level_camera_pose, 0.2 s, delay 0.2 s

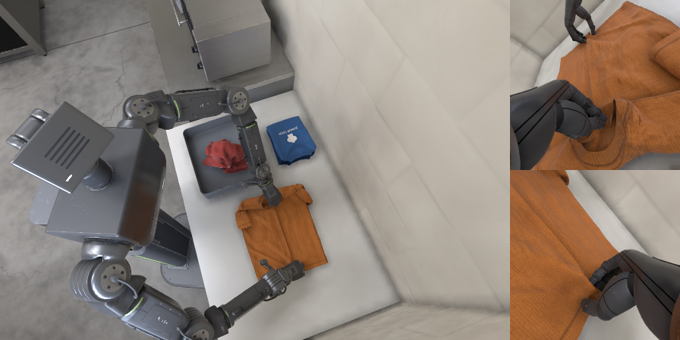R 87 1195 85, 1 100 0, 87 -1 49, 21, tips 13 22 104, 17 56 105, 4 57 105, -10 52 102, -24 53 92. L 8 1193 355, 0 100 0, -56 0 83, 0, tips 11 -38 104, 19 -43 106, 3 -42 106, -11 -38 102, -23 -39 92. Base. Camera 1208, -5 92 40, 100 5 0
R522799271501600500587499549021t500500500i500500500m500500500r500500500l500500500 L502798339500600500444500583000t500500500i500500500m500500500r500500500l500500500 B500500500

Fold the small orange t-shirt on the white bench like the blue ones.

R522799271501600500587500549022t500499500r500499500 L502794339501600500442500581001t510457464i494530482m502517490
